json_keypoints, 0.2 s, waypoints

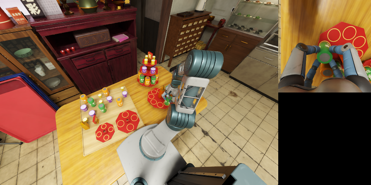R 288 -350 867, 0 0 -100, 92 -39 0, 47, tips 0 -32 157, 33 0 157, 0 34 157, -33 0 157. Base. Camera 5 124 1545, 54 -32 -78, -51 -86 0
{"arm": {"points": [288.2, -350.3, 987.5, 257.4, -337.3, 867.5, 319.1, -363.4, 867.5], "thumb": [0.0, -32.2, 156.9], "index": [32.8, 0.0, 157.2], "middle": [0.0, 33.8, 157.3], "ring": [-33.2, 0.0, 157.4]}, "base": [0.0, 0.0, 0.000]}

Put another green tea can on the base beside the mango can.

{"arm": {"points": [288.2, -350.4, 987.1, 255.5, -336.6, 867.1, 321.1, -364.4, 867.2], "thumb": [0.0, -35.2, 156.9], "index": [35.8, 0.0, 157.3], "middle": [0.0, 36.8, 157.3], "ring": [-36.2, 0.0, 157.4]}, "base": [0.3, 0.0, 0.000]}
